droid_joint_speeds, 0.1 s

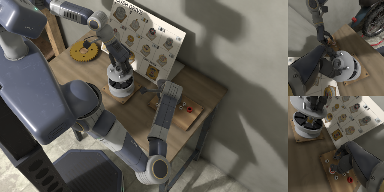R joints 69 54 -91 99 71 -61 -20, 461 -184 86, -6 5 -100, 69 73 0, 22, tips 15 21 124, 15 72 125, 7 44 73, -10 40 66, -21 40 59. L joints 39 81 -97 104 93 -50 -22, 406 19 158, 0 0 -100, -13 99 0, 41, tips 15 -18 125, 24 -73 126, 6 -74 125, -10 -43 56, -22 -42 51. Torso joints 661. Base. Camera -115 -685 1226, 39 40 -83, 72 -69 0

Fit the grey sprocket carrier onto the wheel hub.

[0.31, -0.15, -0.18, 0.05, -0.50, 0.19, 0.23, 0.77, 0.000, 0.000, 0.000, 0.000, 0.000, 0.000, 0.000, 0.000, 0.000, 0.000, 0.000, 0.000, 0.000, 0.000, 0.000, 0.02, -0.01, 0.00, 0.00, 0.00, 0.00, -0.03, 0.73, 0.000, 0.000, 0.000, 0.000, 0.000, 0.000, 0.000, 0.000, 0.000, 0.000, 0.000, 0.000, 0.000, 0.000, 0.000, 0.000, 0.000, 0.000, 0.00]
